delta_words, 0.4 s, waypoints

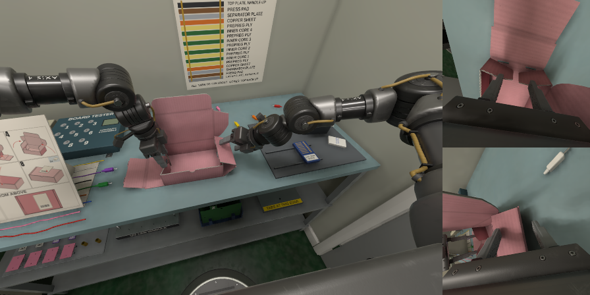R 33 470 452, -60 70 39, 79 59 16, 65. L -208 467 386, 14 99 4, -20 -1 98, 53. Base. Head -10 47. Camera 539, 0 73 68, 100 0 0

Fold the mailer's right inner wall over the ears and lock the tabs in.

R left 50 up 6 near 8 tipaway 1 tipright 5 close 5 L left 1 down 10 tipaway 0 open 1 B500500500
